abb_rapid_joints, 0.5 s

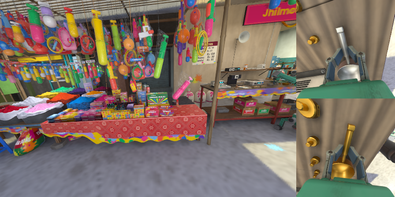R joints 146 2 32 92 -21 -61 -52, 499 -102 284, 0 0 -100, -100 0 0, 14. L joints 124 28 66 93 119 83 -35, 516 172 284, 0 0 -100, -100 4 0, 15. Torso joints 102. Base. Camera -1549 2666 829, 95 5 -31, 2 -100 -8
T_ROB_R: MoveAbsJ [146.2,1.7,32.3,92.3,-21.5,-60.6,-52.1], vmax, fine, tool0;
T_ROB_R: g_MoveTo 14.4;
T_ROB_L: MoveAbsJ [123.8,28.4,66.2,93.2,118.9,83.1,-35.4], vmax, fine, tool0;
T_ROB_L: g_MoveTo 14.6;
Set_torso [102.5];
Set_base [0.0,0.0,0.0];

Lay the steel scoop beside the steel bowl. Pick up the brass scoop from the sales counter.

T_ROB_R: MoveAbsJ [150.8,3.2,33.6,93.4,-20.2,-64.4,-52.0], vmax, fine, tool0;
T_ROB_R: g_MoveTo 0.0;
T_ROB_L: MoveAbsJ [128.4,31.5,67.4,95.7,121.3,86.9,-34.5], vmax, fine, tool0;
T_ROB_L: g_MoveTo 0.1;
Set_base [0.1,0.0,0.0];
